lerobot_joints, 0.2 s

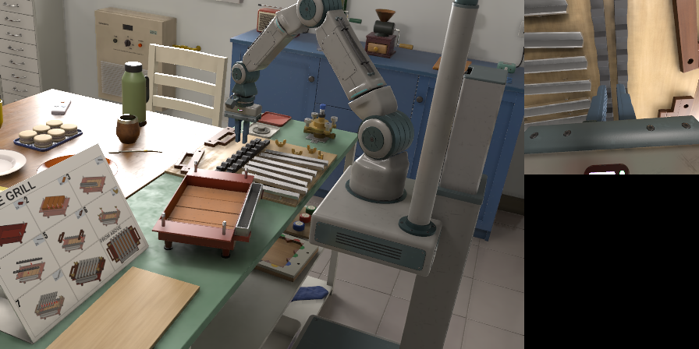R joints 21 38 1 101 0 41 68, 548 -187 94, 0 0 -100, 100 2 0, 14. Torso joints 501. Base. Camera -164 1429 802, 33 -84 -43, -92 -39 7
{"j1.pos": 21.4, "j2.pos": 38.3, "j3.pos": 0.5, "j4.pos": 100.6, "j5.pos": -0.3, "j6.pos": 41.3, "j7.pos": 68.2, "grip.pos": 12, "t1.pos": 500.7, "forward.pos": 0.0, "left.pos": 0.0, "turn_left.pos": 0.0}

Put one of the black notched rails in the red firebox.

{"j1.pos": 23.3, "j2.pos": 42.9, "j3.pos": 1.7, "j4.pos": 95.8, "j5.pos": -1.7, "j6.pos": 41.4, "j7.pos": 69.1, "grip.pos": 12, "t1.pos": 500.7, "forward.pos": 0.0, "left.pos": 0.0, "turn_left.pos": 0.0}
